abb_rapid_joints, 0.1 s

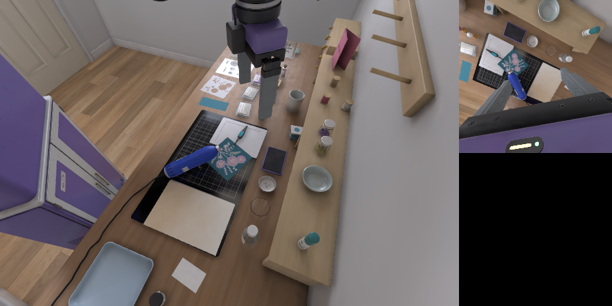R joints 19 101 73 128 -106 -98 -143, 394 -366 488, 6 -4 -100, -10 -99 3, 102. Torso joints 554. Camera 220 -649 768, 21 51 -84, 92 -39 0
MoveAbsJ [19.0,101.5,73.0,127.8,-106.1,-97.8,-143.3], vmax, fine, tool0;
g_MoveTo 101.8;
Set_torso [554.3];

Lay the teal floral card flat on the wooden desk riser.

MoveAbsJ [19.0,97.1,78.5,134.5,-99.5,-96.0,-132.3], vmax, fine, tool0;
g_MoveTo 61.8;
